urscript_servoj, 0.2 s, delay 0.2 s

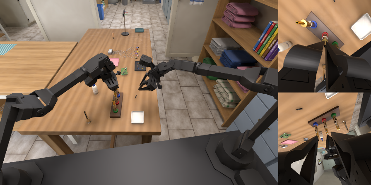R joints 41 3 100 32 41 -44, 381 -93 178, 22 65 -72, -93 36 4, 30. L joints 49 40 42 0 91 158, 427 45 130, 8 -9 -99, -94 -33 -5, 4. Camera -126 -12 649, 70 -10 -71, -14 -99 0
servoj([0.7227, 0.0604, 1.7482, 0.5506, 0.7223, -0.7735]) # right
rq_move(139) # right
servoj([0.8583, 0.7006, 0.7335, -0.0012, 1.5837, 2.7575]) # left
rq_move(241) # left

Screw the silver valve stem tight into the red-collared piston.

servoj([0.8559, 0.7062, 0.7231, -0.0014, 1.5885, 1.9589]) # left
rq_move(255) # left
